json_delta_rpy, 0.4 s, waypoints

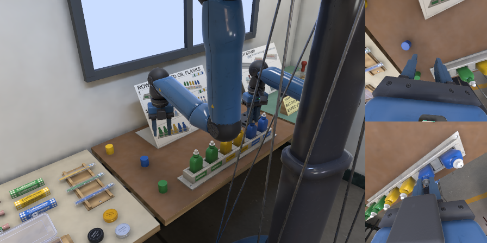R 312 -95 130, 0 0 -100, -8 -100 0, 19. L 334 308 149, 0 0 -100, -22 -97 0, 45. Base. Camera -557 542 710, 82 -30 -49, -35 -94 -2

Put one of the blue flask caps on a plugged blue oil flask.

{"right": {"position": {"x": -1.5, "y": -12.9, "z": 24.3}, "rotation": {"roll": 0.0, "pitch": 0.0, "yaw": -4.8}}, "left": {"position": {"x": 3.1, "y": 24.3, "z": -24.2}, "grip": 0.55}, "base": {"forward": -0.2, "left": 0.5, "turn_left": 0.0}}
